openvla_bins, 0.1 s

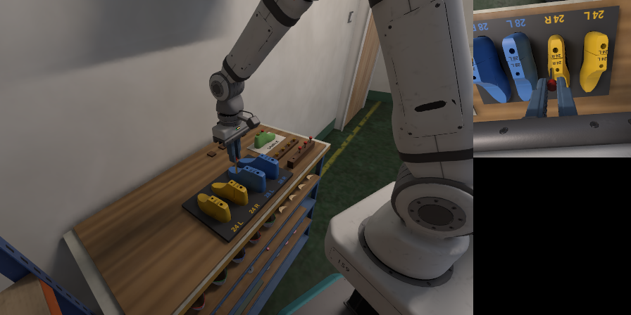R -5 -3 666, 9 81 58, -66 48 -57, 12. Base. Camera 589, -8 -81 -58

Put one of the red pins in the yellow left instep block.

114 137 121 128 128 128 1 128 128 128
